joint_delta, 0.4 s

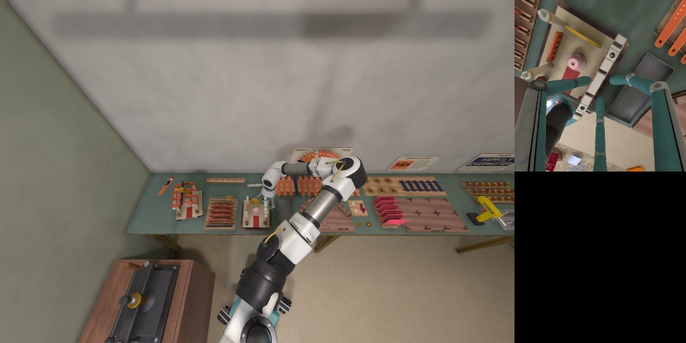R joints 42 120 -76 119 -83 51 -30, 216 -529 149, 3 0 -100, -88 -48 -3, 36, tips 0 -24 200, 21 12 200, -21 12 200. Torso joints 433. Base. Head -59 53. Camera 16 -77 1150, 31 -51 -80, -86 -51 0

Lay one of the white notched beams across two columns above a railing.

R496516518536498514519481t500511500i491495500m509495500 B500500500 E501500
